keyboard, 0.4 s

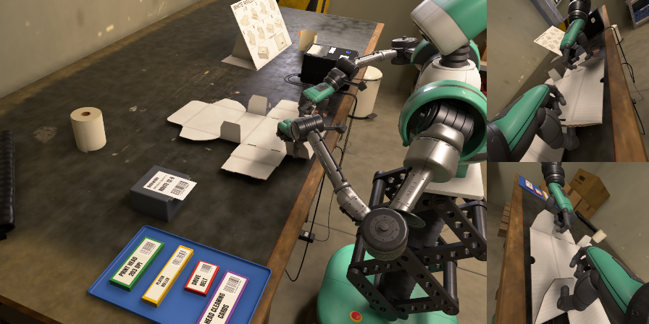R 259 688 1202, -22 96 -15, -81 -26 -52, 25, tips 16 19 107, 17 74 107, 6 43 74, -10 41 67, -21 39 60. L 189 691 1046, -4 97 25, 13 25 -96, 26, tips 16 -18 107, 17 -74 107, 6 -44 74, -10 -41 67, -21 -39 60. Base. Camera 748, 3 59 81, 100 -5 0

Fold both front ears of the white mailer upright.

R> a13 f10 s15 e16 x3 thumb 1 1 -1 L> d3 f11 w20 q16 x3 thumb 2 -1 -2 ring 0 0 -1
